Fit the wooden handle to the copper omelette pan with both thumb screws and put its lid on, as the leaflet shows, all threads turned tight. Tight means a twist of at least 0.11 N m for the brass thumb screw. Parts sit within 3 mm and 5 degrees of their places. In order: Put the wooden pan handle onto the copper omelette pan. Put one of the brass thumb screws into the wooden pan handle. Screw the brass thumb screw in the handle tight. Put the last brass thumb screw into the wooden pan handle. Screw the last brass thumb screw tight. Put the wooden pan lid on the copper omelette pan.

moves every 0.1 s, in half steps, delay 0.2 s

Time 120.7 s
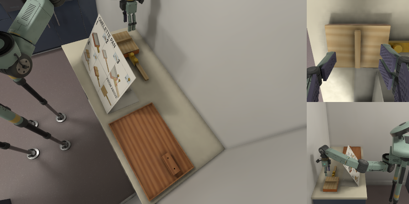C563 R492665454500600499553499415070e406625437

hold
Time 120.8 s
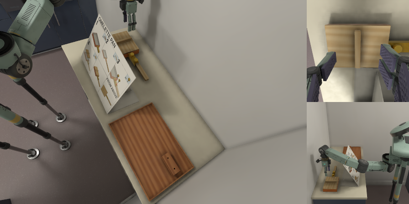C563 R492665454500600499553499415070e406625437

done
